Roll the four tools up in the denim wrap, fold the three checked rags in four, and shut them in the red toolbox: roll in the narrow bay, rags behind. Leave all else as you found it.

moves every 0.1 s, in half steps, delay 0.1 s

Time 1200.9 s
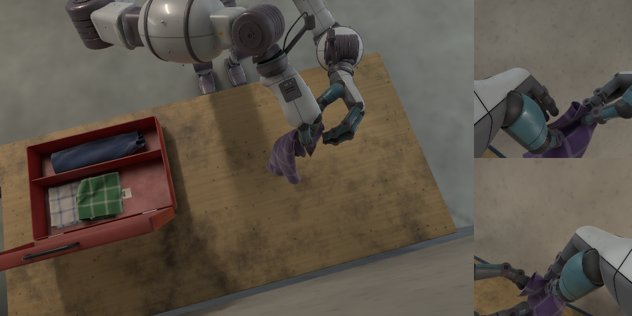C573 R538686327527595483529476408000t520546654i530563655m505563654e411679398 L548702331432510427430523568026t521465653i530419655m506419655e584795457

hold
hold
hold
hold
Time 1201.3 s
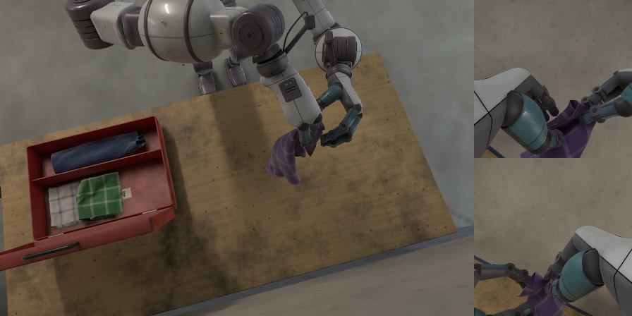C573 R538686327527595483529476408000t520546654i530563655m505563654e411679398 L547702330432510427430523568026t521465653i530419655m506419655e584794457

hold
L500500500
hold
hold
hold
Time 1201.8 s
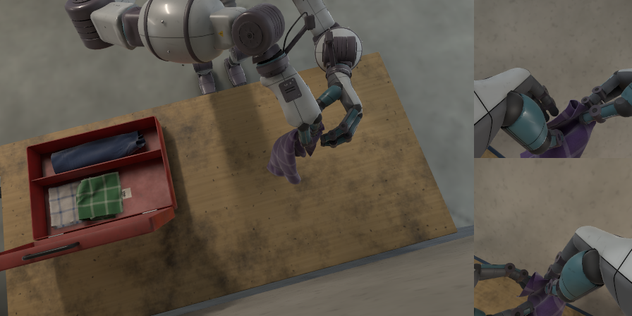C573 R538686327527595483529476408000t520546654i530563655m505563654e411679398 L547702330432510427430523568026t521465653i530419655m506419655e584794457

hold
Lt500499500i500501500m500502500
Lt500496500i500504500m500505500
Lt500495500i500505500m500506500
Li500505500m500506499
Lt500496500i500505500m500506499
